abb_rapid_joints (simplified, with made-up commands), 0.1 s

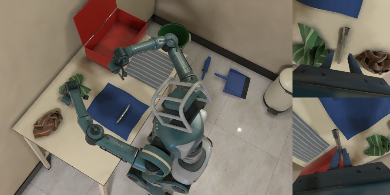R joints 108 36 -89 94 -85 99 -98, 498 -163 170, 16 -8 -98, 40 92 -1, 11. L joints 96 9 -100 46 -87 78 -141, 656 95 58, 22 0 -98, -3 100 0, 43. Torso joints 263. Base. Camera -59 686 1758, 18 -44 -88, -86 -50 7
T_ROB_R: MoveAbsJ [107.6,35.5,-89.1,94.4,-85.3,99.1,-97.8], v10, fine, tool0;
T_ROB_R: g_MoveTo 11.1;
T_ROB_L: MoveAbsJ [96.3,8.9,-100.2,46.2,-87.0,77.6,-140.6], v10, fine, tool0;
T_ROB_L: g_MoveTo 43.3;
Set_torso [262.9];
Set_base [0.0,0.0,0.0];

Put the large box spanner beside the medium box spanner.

T_ROB_R: g_MoveTo 0.0;
T_ROB_L: MoveAbsJ [94.4,8.0,-100.7,44.8,-87.8,76.0,-139.9], v150, fine, tool0;
Set_base [-0.2,-0.1,0.0];
